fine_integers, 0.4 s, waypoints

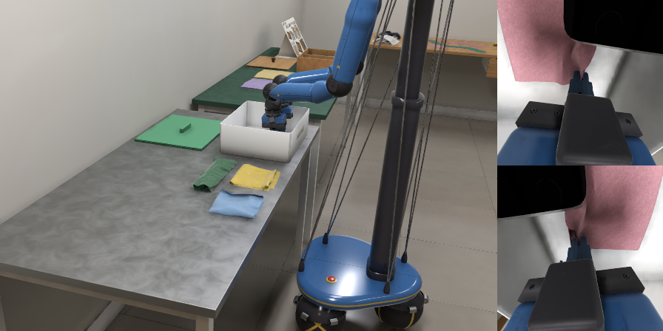R 385 -69 835, -10 11 -99, 99 -3 -10, 3. L 389 37 835, -11 -10 -99, -99 6 10, 4. Base. Camera -17 2152 1612, 22 -90 -38, -97 -25 4
38494,-6924,83539,-21556,-20757,-49,336,38907,3661,83457,20543,-21753,-18,363,0,0,0

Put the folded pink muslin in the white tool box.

37581,-6860,82884,-21438,-20596,295,0,38021,3671,82861,20438,-21578,-283,65,3,11,-1
